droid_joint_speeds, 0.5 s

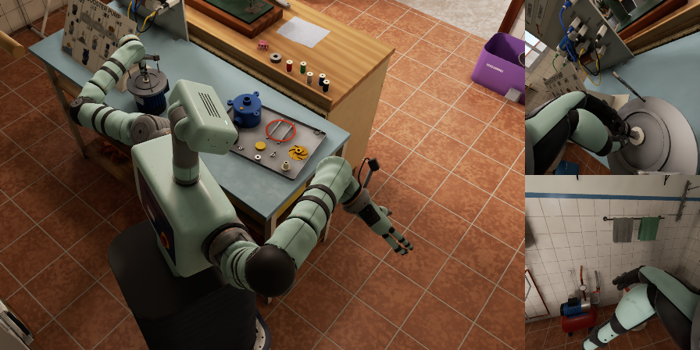R joints 24 147 7 130 -119 105 -50, 368 -392 480, 68 -20 -71, -26 -96 2, 81, tips 13 -10 103, 18 89 104, 3 90 105. L joints -43 61 58 95 77 -86 68, 167 754 191, 0 0 -100, -32 -95 0, 16, tips 12 -24 104, 20 -54 105, 5 -50 105. Torso joints 270. Base. Camera -208 -745 1438, 32 53 -79, 86 -51 1

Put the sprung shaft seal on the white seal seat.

[0.00, 0.00, 0.00, 0.00, 0.00, 0.00, 0.00, 0.00, 0.000, 0.000, 0.000, 0.000, 0.000, 0.000, 0.000, 0.000, 0.000, 0.03, -0.03, -0.06, -0.01, -0.06, 0.05, -0.01, 0.99, 0.000, 0.000, 0.000, 0.000, 0.000, 0.000, 0.000, 0.000, 0.000, 0.000, 0.000, 0.000, 0.000]
